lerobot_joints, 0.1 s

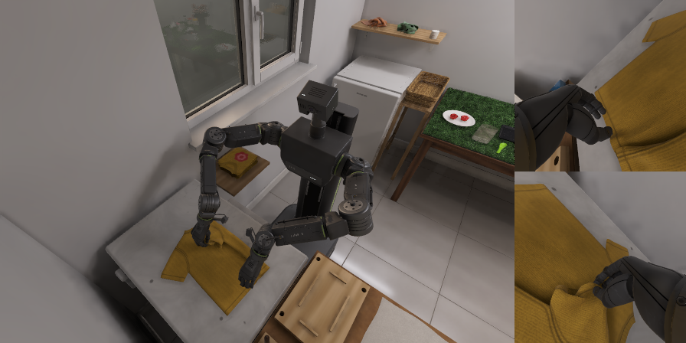R joints 107 30 -118 81 -95 56 -125, 629 -147 887, -17 0 -99, 99 1 -17, 0, tips 15 41 101, 20 50 105, 4 45 104, -11 44 102, -23 45 92. L joints 110 24 -121 86 74 -53 73, 637 90 907, 0 0 -100, -100 -1 0, 22, tips 13 -22 104, 18 -57 105, 4 -57 105, -11 -57 102, -23 -59 91. Torso joints 625. Base. Camera 876 364 1843, -52 -45 -72, -63 77 -3
{"right_j1.pos": 106.9, "right_j2.pos": 29.6, "right_j3.pos": -118.2, "right_j4.pos": 81.0, "right_j5.pos": -94.9, "right_j6.pos": 55.7, "right_j7.pos": -125.1, "right_grip.pos": 0, "right_thumb_x.pos": 15.3, "right_thumb_y.pos": 41.0, "right_thumb_z.pos": 100.5, "right_index_x.pos": 20.1, "right_index_y.pos": 50.4, "right_index_z.pos": 105.4, "right_middle_x.pos": 3.5, "right_middle_y.pos": 45.3, "right_middle_z.pos": 103.8, "right_ring_x.pos": -10.7, "right_ring_y.pos": 43.5, "right_ring_z.pos": 102.0, "right_little_x.pos": -23.1, "right_little_y.pos": 44.5, "right_little_z.pos": 92.1, "left_j1.pos": 110.3, "left_j2.pos": 23.6, "left_j3.pos": -120.7, "left_j4.pos": 85.8, "left_j5.pos": 73.6, "left_j6.pos": -52.7, "left_j7.pos": 72.5, "left_grip.pos": 28, "left_thumb_x.pos": 12.6, "left_thumb_y.pos": -21.7, "left_thumb_z.pos": 104.3, "left_index_x.pos": 17.7, "left_index_y.pos": -56.8, "left_index_z.pos": 105.2, "left_middle_x.pos": 3.8, "left_middle_y.pos": -56.7, "left_middle_z.pos": 105.1, "left_ring_x.pos": -10.8, "left_ring_y.pos": -57.1, "left_ring_z.pos": 102.2, "left_little_x.pos": -23.1, "left_little_y.pos": -58.9, "left_little_z.pos": 91.5, "t1.pos": 625.3, "forward.pos": 0.0, "left.pos": 0.0, "turn_left.pos": 0.0}

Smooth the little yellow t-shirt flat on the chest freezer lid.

{"right_j1.pos": 107.9, "right_j2.pos": 30.1, "right_j3.pos": -117.6, "right_j4.pos": 80.9, "right_j5.pos": -93.8, "right_j6.pos": 56.9, "right_j7.pos": -126.4, "right_grip.pos": 0, "right_thumb_x.pos": 16.6, "right_thumb_y.pos": 58.7, "right_thumb_z.pos": 90.3, "right_index_x.pos": 17.0, "right_index_y.pos": 34.0, "right_index_z.pos": 98.7, "right_middle_x.pos": 3.8, "right_middle_y.pos": 40.6, "right_middle_z.pos": 101.4, "right_ring_x.pos": -10.7, "right_ring_y.pos": 43.9, "right_ring_z.pos": 101.9, "right_little_x.pos": -23.0, "right_little_y.pos": 44.4, "right_little_z.pos": 92.1, "left_j1.pos": 110.3, "left_j2.pos": 23.6, "left_j3.pos": -120.7, "left_j4.pos": 85.8, "left_j5.pos": 73.6, "left_j6.pos": -52.7, "left_j7.pos": 72.5, "left_grip.pos": 28, "left_thumb_x.pos": 12.5, "left_thumb_y.pos": -21.8, "left_thumb_z.pos": 104.2, "left_index_x.pos": 17.7, "left_index_y.pos": -56.7, "left_index_z.pos": 105.2, "left_middle_x.pos": 3.8, "left_middle_y.pos": -56.6, "left_middle_z.pos": 105.1, "left_ring_x.pos": -10.7, "left_ring_y.pos": -57.2, "left_ring_z.pos": 102.2, "left_little_x.pos": -23.7, "left_little_y.pos": -58.1, "left_little_z.pos": 92.1, "t1.pos": 625.3, "forward.pos": 0.0, "left.pos": 0.0, "turn_left.pos": 0.0}
